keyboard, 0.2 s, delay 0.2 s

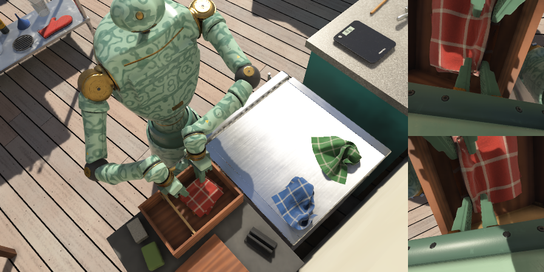R -193 1119 384, 35 94 -7, 60 -28 -75, 16. L -130 1119 438, 0 94 -34, -61 27 74, 16. Base. Camera 1177, -9 87 48, 99 10 0

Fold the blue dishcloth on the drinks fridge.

R> a2 r16 w1 i1 j1 z4 L> a2 r17 w1 i1 j1 z4
